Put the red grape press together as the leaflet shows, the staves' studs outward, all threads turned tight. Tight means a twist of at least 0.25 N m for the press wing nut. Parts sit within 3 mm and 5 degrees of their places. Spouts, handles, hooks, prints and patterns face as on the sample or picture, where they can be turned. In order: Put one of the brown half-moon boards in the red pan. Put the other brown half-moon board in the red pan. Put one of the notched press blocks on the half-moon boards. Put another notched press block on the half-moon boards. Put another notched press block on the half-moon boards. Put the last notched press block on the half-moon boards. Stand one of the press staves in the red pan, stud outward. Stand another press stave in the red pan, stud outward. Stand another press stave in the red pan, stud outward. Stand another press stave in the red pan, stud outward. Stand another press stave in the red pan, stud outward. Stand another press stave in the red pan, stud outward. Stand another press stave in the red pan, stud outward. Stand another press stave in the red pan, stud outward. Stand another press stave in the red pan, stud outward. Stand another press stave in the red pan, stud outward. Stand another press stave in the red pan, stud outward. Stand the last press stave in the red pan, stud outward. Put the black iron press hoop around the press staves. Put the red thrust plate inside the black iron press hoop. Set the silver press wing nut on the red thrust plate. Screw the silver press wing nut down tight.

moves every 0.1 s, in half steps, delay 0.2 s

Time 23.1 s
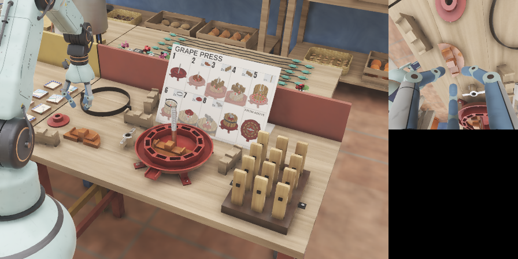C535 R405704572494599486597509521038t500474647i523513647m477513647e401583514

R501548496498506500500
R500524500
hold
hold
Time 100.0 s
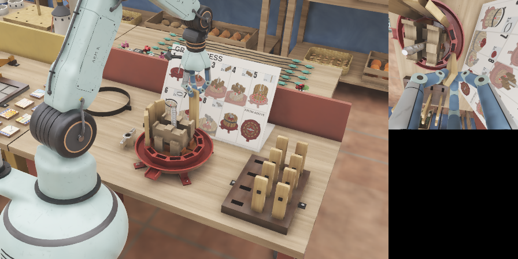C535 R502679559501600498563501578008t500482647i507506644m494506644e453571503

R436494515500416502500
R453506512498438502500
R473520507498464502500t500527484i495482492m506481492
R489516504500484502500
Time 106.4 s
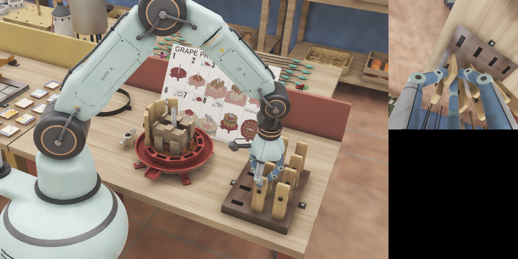C535 R550699474501600500544500590018t500479647i514508647m488508647e483580475

hold
Rt500510496i490494495m511492493
Rt500518491i480488487m520487484
R500496500t500524488i474485481m525483477
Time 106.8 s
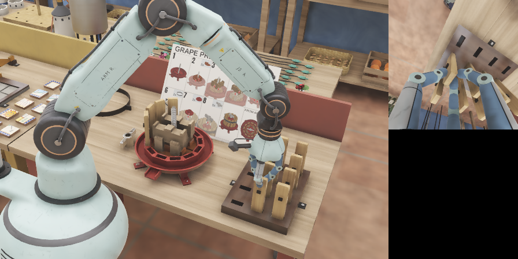C535 R550699474501600500544500590016t500478647i514508646m493506648e483580475

R500482500t500522488i480488485m523483479
R498464502i480488485
R489448508500502500500m522483480
R473440519500506500500
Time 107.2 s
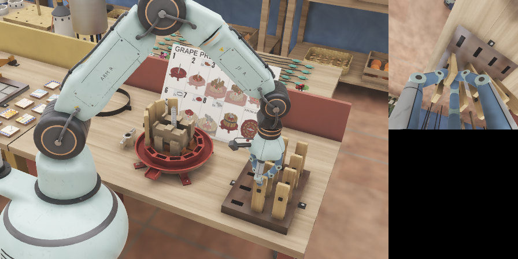C535 R550698474501600500544500590007t500481646i507505643m497505645e482579475

R440456539498512500500
R412474557498516500500
R402484565500518502500
R398486568500518502500
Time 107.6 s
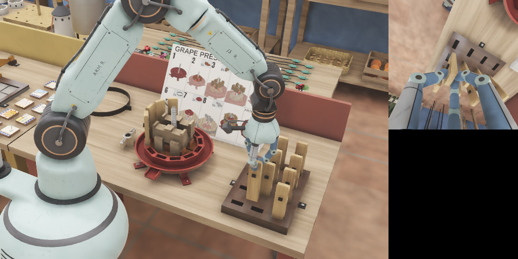C535 R544687479501600499548500588007t500481646i507505643m497505645e473572477

R398488566500518502500
R400488566500520502500
R398486566501520504500
R398486566501518504500
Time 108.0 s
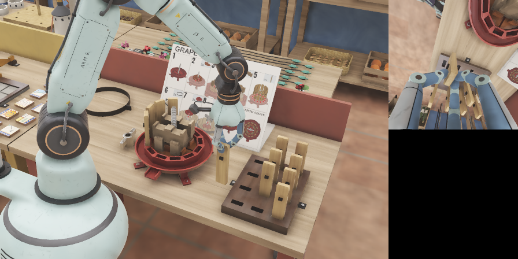C535 R522684493501600499559500581007t500481646i507505643m497505645e456565481

R398486568500518502500
R398486568500520502500
R400486566501520504500
R400488566501518504500
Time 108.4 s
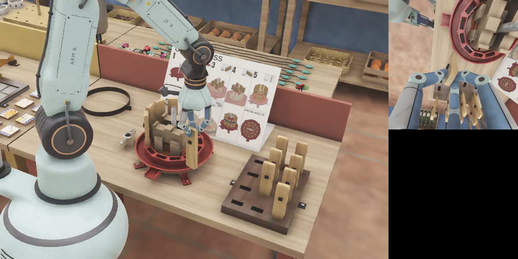C535 R500681508500600499570501571007t500481646i507505643m497505645e441560481

R405488563500518502500m521483481
R414490557500516502500
R440506541500512502500
R469520521
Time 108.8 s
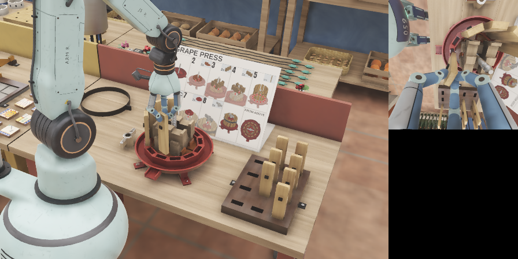C535 R479678522500600499579501561007t500481646i507505643m497505645e431558477

R490516510
hold
hold
hold
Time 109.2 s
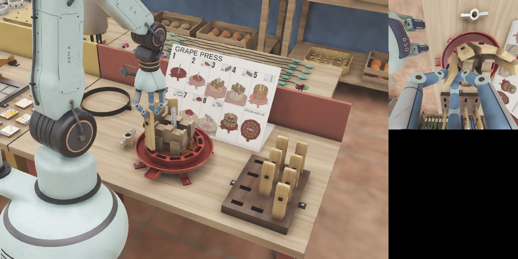C535 R470680528499600498582501557007t500481646i507505643m497505645e431558478

R500500500500500502500
hold
hold
R502504502500508498500
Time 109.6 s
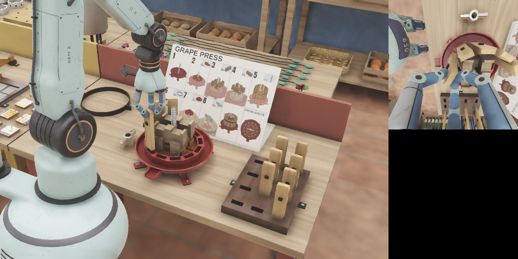C535 R470680528498600499583502556007t500481646i507505643m497505645e431558478

R504510501499514496500
R502522500t500522488m520482481
R500534500
R500540500
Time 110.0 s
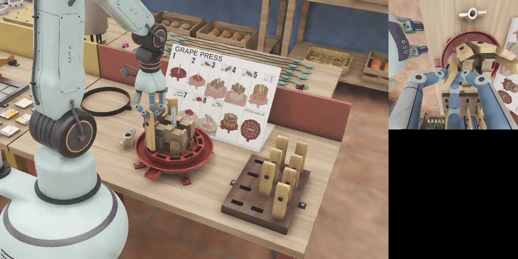C535 R471681528499600499585501552007t500481646i507505643m497505645e432558479

R500534500
R500520500
hold
hold
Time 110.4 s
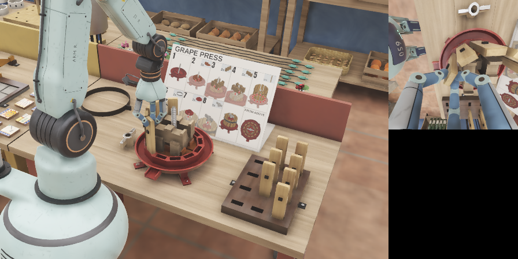C535 R471689528500600499586501551007t500481646i507505643m497505645e435560484

hold
R500502500t500511495i490493494m511490492
Rt500501500i499500500m501500500
R500502500500502500500t500498500i502501500m498501500
R500496500t500496500i503502500m497502500
